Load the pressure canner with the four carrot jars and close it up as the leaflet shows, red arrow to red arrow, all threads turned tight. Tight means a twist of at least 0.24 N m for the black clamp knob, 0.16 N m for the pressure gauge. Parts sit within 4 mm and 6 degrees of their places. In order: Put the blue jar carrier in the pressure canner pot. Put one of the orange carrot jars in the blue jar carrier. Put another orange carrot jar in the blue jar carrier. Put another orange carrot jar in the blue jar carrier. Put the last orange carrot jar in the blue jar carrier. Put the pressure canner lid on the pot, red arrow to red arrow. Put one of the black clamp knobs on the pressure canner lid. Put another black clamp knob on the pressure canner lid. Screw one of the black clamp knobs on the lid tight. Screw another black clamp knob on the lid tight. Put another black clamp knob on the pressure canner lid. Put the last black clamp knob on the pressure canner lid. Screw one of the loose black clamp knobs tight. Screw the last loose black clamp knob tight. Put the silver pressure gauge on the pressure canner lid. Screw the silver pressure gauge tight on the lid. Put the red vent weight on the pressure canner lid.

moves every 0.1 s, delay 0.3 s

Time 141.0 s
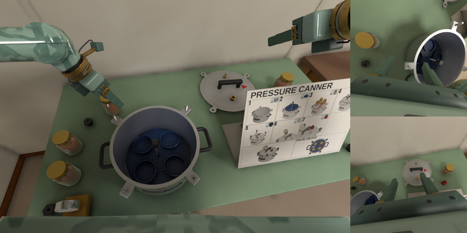C556 R568559347482568571597500524060e630549266 L449606337530595504575479437075e383529285 E500556

L470521539497484513500e528516522
L473519535498486512500e527519519
L479515527499488510500
L486510518500492507500
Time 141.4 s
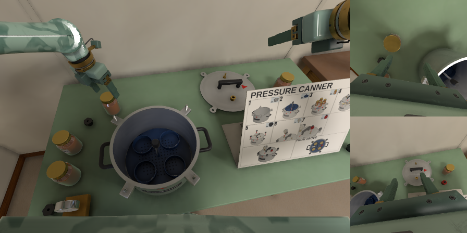C556 R568559347482568571597500524060e630549266 L437615353513599501591489459083e393532295 E500556

L493504509
L498501503501499502503
hold
hold
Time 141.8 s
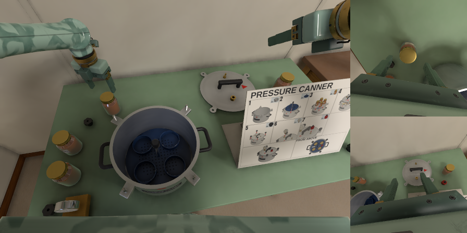C556 R568559347482568571597500524060e630549266 L429621363501600499596499474083e403538301 E500556

hold
hold
hold
hold
Le496510497
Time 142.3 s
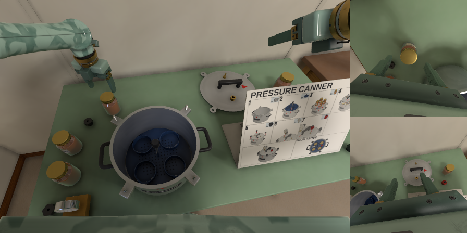C556 R568559347482568571597500524060e630549266 L429621364500600500597500474086e404538301 E500556

Le493518495
Le494521495
Le495520495
Le497520496
Le498520496
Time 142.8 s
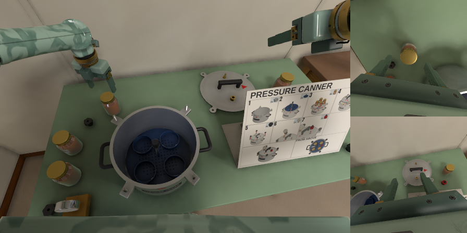C556 R568560347482568571597500524060e630549266 L429621364500600500597500474086e403542301 E500556

Le500520496
Le501521496
Le503520496
hold
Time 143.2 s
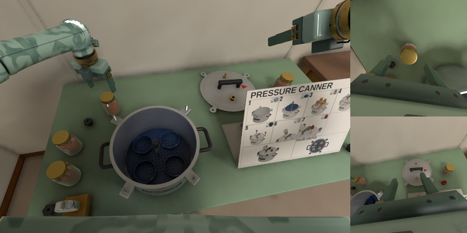C556 R568559347482568571597500524060e630549266 L429621364500600500597500474086e401551298 E500556

Le502507499
hold
hold
hold
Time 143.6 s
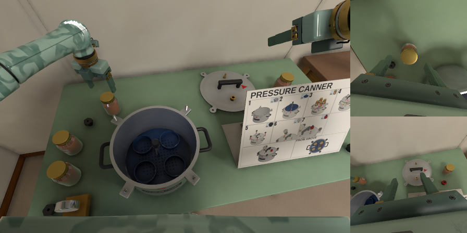C556 R568560347482568571597500524060e630549266 L429621364500600500597500474086e402558297 E500556

L500509498500501500500
L500520496500501500491
L500527496
L500527497500500500491
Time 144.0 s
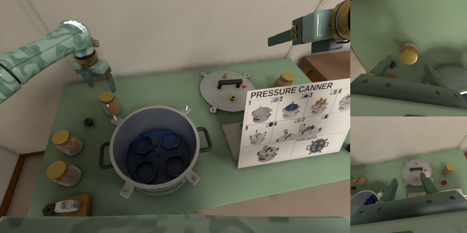C556 R568559347482568571597500524060e630549266 L429622364500600500597500474086e402559297 E500556

L500523498
L500517499
L500509500
hold
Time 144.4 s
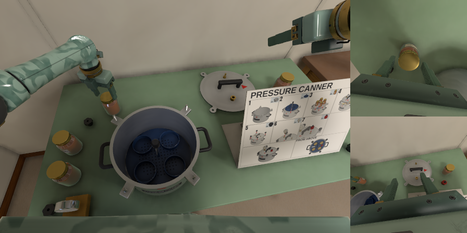C556 R568559347482568571597500524060e630549266 L429633362500600499596500473070e404564296 E500556

hold
L500499500501500500460
L500499500501500500460
L500499499500500500460
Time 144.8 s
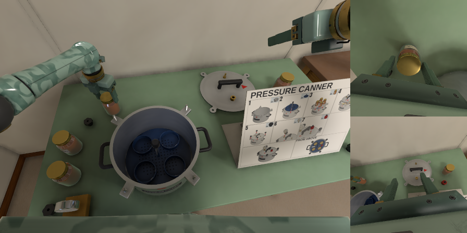C556 R568559347482568571597500524060e630549266 L429637362500600500596500473070e405566296 E500556

L500499500500500500490
L500499500500500500490
L500499500500500500490
hold
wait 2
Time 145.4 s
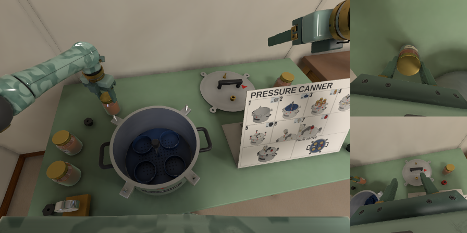C556 R568559347482568571597500524060e630549266 L429637362500600500596500473055e405566296 E500556

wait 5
L500485499
L501470498
L503456495
L506448492500499499500
L508444490500498499500
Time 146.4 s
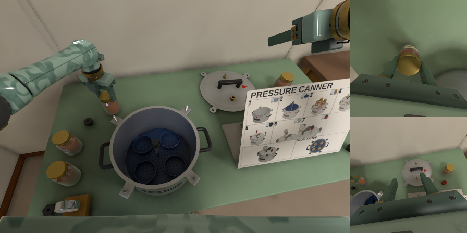C556 R568560347482568571597500524060e630549265 L429633362500600500596500473055e404566295 E500556

L510444489e488471501
L513448485500499500500e489471500
L517450480500498500500e490472499
L522456473499498500500
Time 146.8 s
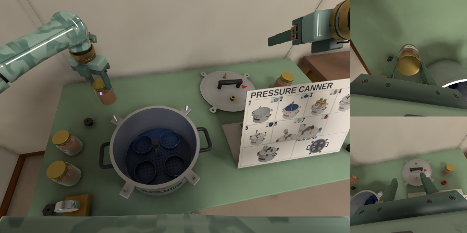C556 R568559347482568571597500524060e630549266 L432612359500600500597500475055e398557295 E500556

L526463468499498500500
L531472464
L534479461500498500500
L534483459
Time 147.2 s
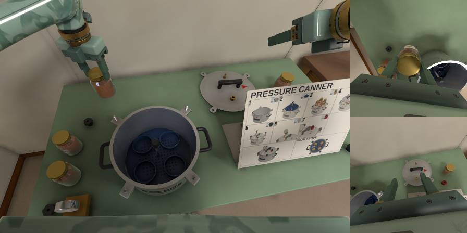C556 R568559347482568571597500524060e630549266 L440592350500600500597500477055e393545294 E500556

L535485459499498499500
L535491459499498499500
L534499460
L529516466499499500500
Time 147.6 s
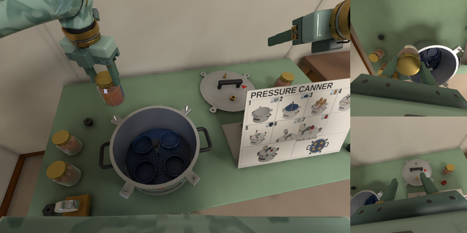C556 R568559347482568571597500524060e630549266 L454584333500600501598501480055e393538294 E500556

L522533473
L512545484500499500500
L504550494
L501552498
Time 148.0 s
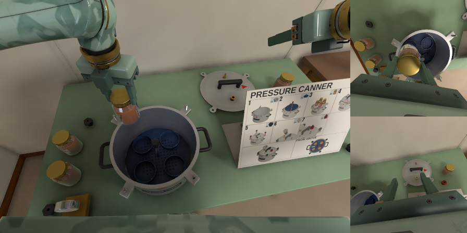C556 R568559347482568571597500524060e630549266 L467588318500600500598500482055e396536297 E500556

L500550499
L500541499
L500528499
L500514499
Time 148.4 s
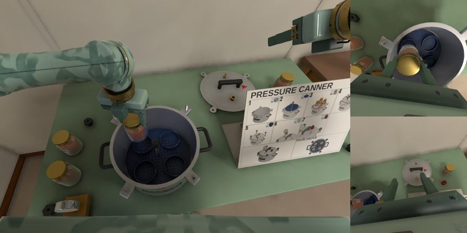C556 R568559347482568571597500524060e630549266 L469610316500600500598500483055e399551297 E500556

hold
hold
hold
hold
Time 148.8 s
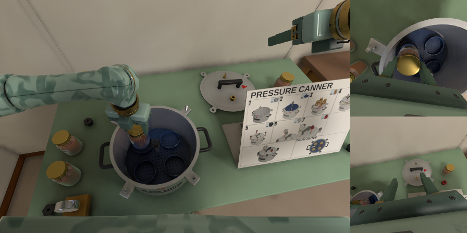C556 R568559347482568571597500524060e630549266 L469621316500600500598500483055e399560295 E500556

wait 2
L500502500
L500505501
L500508500
L500510499
L500512499
L500513500
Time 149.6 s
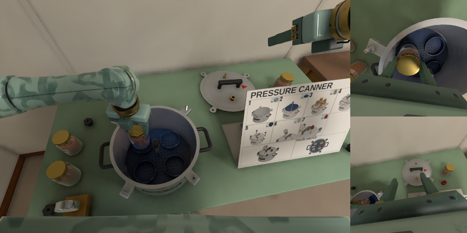C556 R568559347482568571597500524060e630549266 L469622316500600500598500483055e400561295 E500556

L500513500
L500511499
L500509499
L500506499
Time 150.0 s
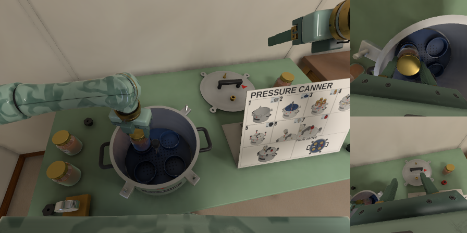C556 R568559347482568571597500524060e630549266 L469628316500600500598500483055e400564294 E500556

L500503499
hold
hold
L500499500
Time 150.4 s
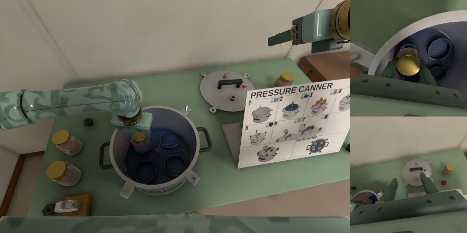C556 R568559347482568571597500524060e630549266 L469633316500600500598500483055e401567293 E500556

hold
hold
hold
hold
hold
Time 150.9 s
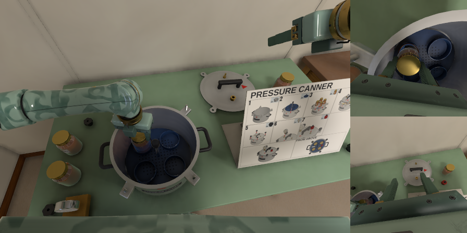C556 R568559347482568571597500524060e630549266 L469633316500600500598500483055e401567293 E500556

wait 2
L500498500500500500513
L500500500
L500500499
L500493499
L499481499
L497467499
